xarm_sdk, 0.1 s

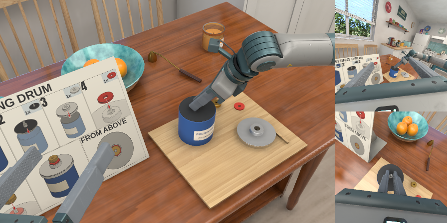R 613 -379 134, 54 7 -84, 13 -99 0, 15. L 582 55 387, 30 -95 -9, -87 -31 37, 128. Camera 284 215 786, 41 -57 -71, -82 -58 -1
right.set_servo_cartesian([612.9, -378.7, 133.6, 179.7, -32.8, 7.6])
right.set_gripper_position(100)
left.set_servo_cartesian([581.8, 54.6, 386.9, 103.8, -67.5, 4.7])
left.set_gripper_position(850)

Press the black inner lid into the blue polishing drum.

right.set_servo_cartesian([611.8, -377.5, 122.0, 179.8, -31.8, 7.6])
right.set_gripper_position(2)
left.set_servo_cartesian([583.4, 54.3, 385.9, 103.8, -67.4, 4.7])
